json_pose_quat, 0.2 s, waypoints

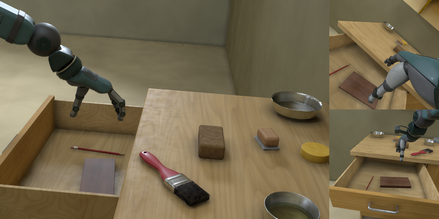R 166 -497 216, 13 -1 -99, 0 -100 1, 96, tips 15 -13 123, 21 106 124, 4 106 125. Camera -830 -566 695, 90 -9 -42, -7 -100 6
{"arm": {"position": [0.166, -0.497, 0.216], "rotation": [0.006, 0.998, 0.002, 0.064], "gripper": 0.096, "thumb": [0.015, -0.013, 0.123], "index": [0.021, 0.106, 0.124], "middle": [0.004, 0.106, 0.125]}}

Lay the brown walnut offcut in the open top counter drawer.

{"done": true}
